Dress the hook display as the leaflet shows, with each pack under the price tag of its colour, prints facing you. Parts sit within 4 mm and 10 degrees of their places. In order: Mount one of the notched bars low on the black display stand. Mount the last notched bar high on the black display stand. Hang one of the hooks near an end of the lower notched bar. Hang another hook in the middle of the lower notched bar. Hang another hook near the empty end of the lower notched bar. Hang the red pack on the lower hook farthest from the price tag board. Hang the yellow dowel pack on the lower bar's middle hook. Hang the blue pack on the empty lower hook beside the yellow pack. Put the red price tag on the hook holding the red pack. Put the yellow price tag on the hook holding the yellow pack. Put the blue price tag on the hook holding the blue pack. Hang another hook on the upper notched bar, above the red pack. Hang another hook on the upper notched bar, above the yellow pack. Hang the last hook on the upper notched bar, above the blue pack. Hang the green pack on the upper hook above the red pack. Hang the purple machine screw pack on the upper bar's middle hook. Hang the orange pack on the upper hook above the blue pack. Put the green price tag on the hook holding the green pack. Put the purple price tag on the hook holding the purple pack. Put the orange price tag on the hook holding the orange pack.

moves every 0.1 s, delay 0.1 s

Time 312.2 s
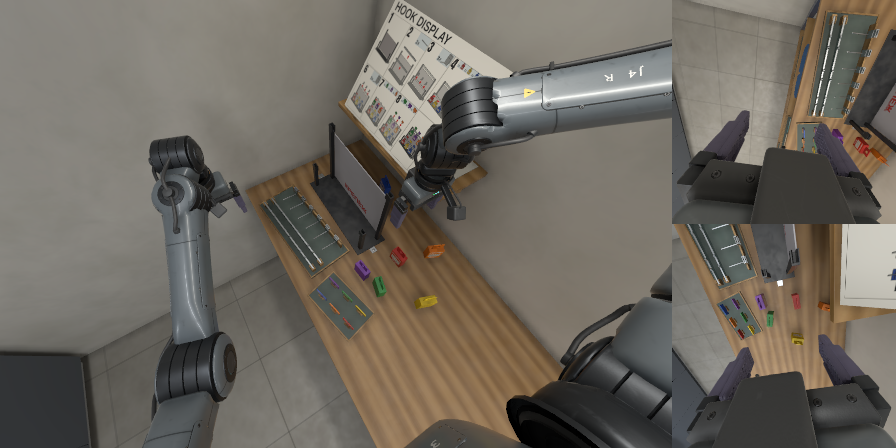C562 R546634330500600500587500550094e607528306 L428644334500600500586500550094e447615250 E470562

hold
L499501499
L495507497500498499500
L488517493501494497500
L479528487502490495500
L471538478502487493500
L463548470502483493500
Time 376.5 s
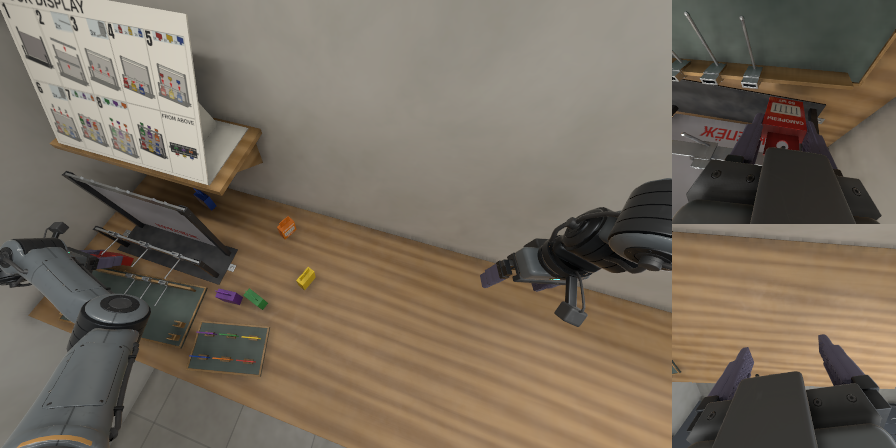C561 R592633289500600500600500493094e628527235 L331684324514590541405500531055e401621267 E504562

L502502508491500504500
L502502507490500503500
L502501506490500503500
L501501505490500504500
L502504504493500503500
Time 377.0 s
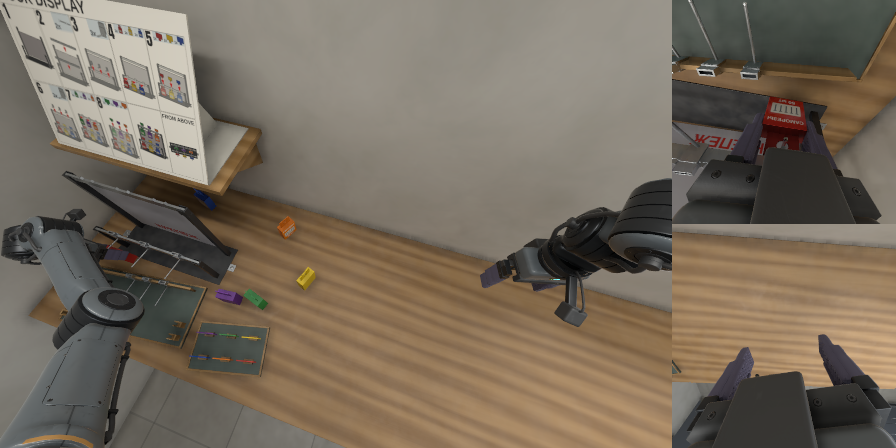C561 R592633289500600500600500493094e628527235 L332685328507597523405499531055e399617269 E504562

L501505503496500501500
L500503502
hold
hold
hold
L500500500500500500517
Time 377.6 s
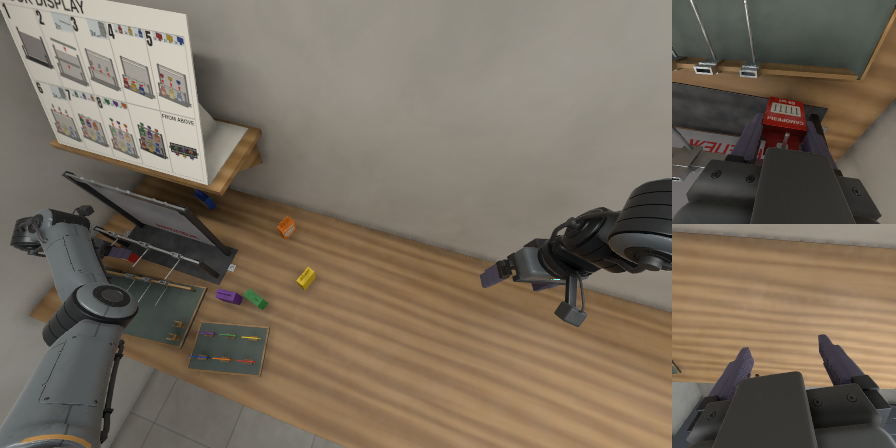C561 R592633289500600500600500493094e628527235 L332686328506598520405500531055e398615270 E504562

hold
hold
hold
hold
hold
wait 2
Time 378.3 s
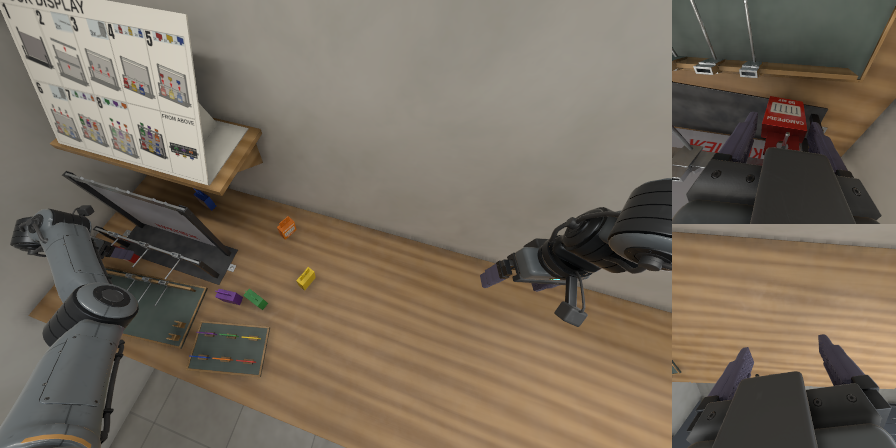C561 R592633289500600500600500493094e628527235 L332686328506598520405500531072e398615270 E504562

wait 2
L500488498
L499475494500501501500
L498468490501507504500
L502467486502513506500
L518470486504517510500
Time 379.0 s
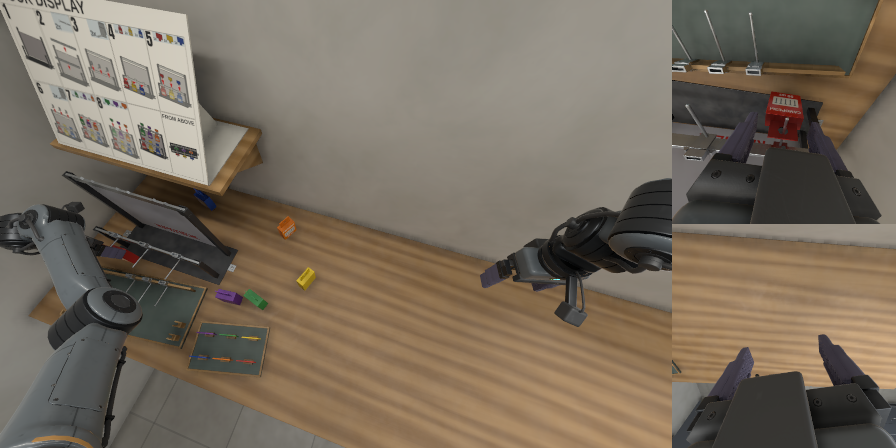C561 R592633289500600500600500493094e628527235 L332673324503598521409494541072e399622265 E504562

L535475487505519513500
L549483489505520514500
L555487490504520513500
L558491491503519512500
L559494491501518512500
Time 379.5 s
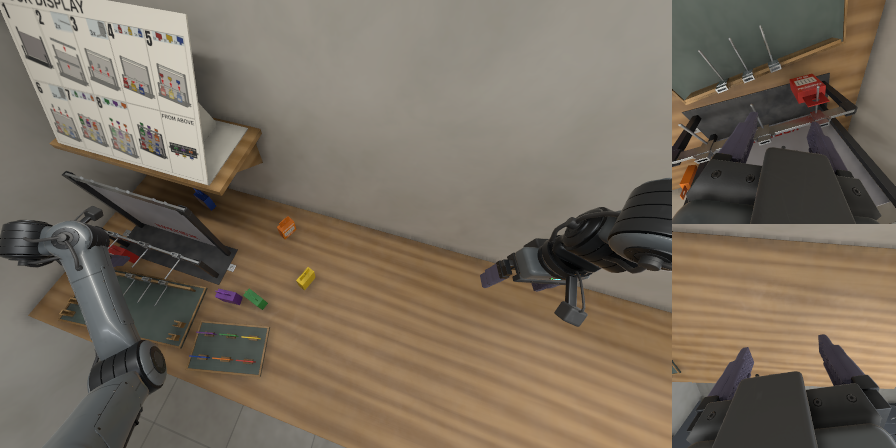C561 R592633289500600500600500493094e628527235 L354664319489595530431471566072e407642240 E504562

L560497492500517511500
L560499492499517510500e492506462
L560500493498517510500e484499468
L558501493497516509500e479494477
L549503494497514506500e481492487
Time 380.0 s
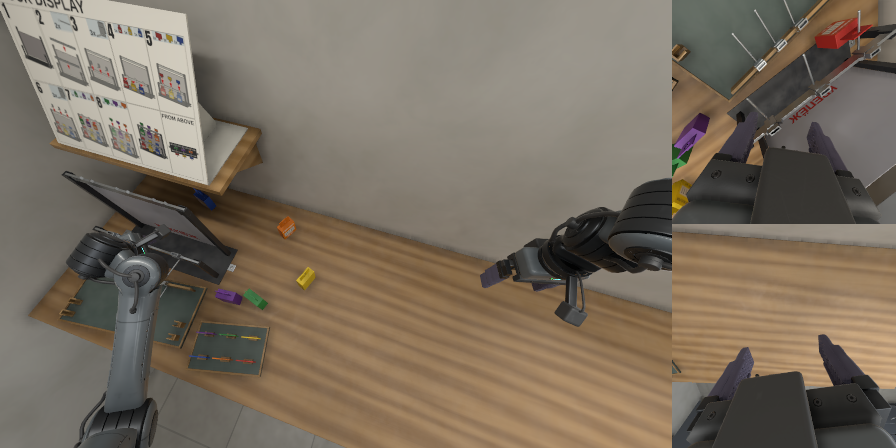C561 R592632289500600500600500493094e628527235 L387662315480592534462460584072e401644221 E504562

L537503496497510504500e485493495
L521501498498506502500e492496499
L508500500e498499500
hold
L500500500500500500500
